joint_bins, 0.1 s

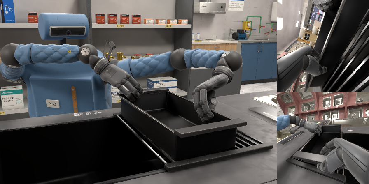R joints 128 -20 -90 67 89 -40 86, 465 366 291, -32 61 -72, 89 46 0, 28, tips 17 24 124, 25 69 125, 6 68 125, -14 67 121. L joints -25 112 37 54 157 -69 -108, 628 591 258, 54 5 -84, -35 92 -17, 1, tips 17 -38 124, 24 -55 125, 6 -55 125, -13 -55 122. Torso joints 158. Camera 1423 415 533, -97 -4 -25, -5 100 1

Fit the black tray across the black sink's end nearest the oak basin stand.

128 128 128 128 128 128 128 35 128 135 127 128 125 127 128 131 127 128 128 128 128 128 128 128 128 128 128 0 129 120 124 127 130 126 128 129 127 128 128 128 128
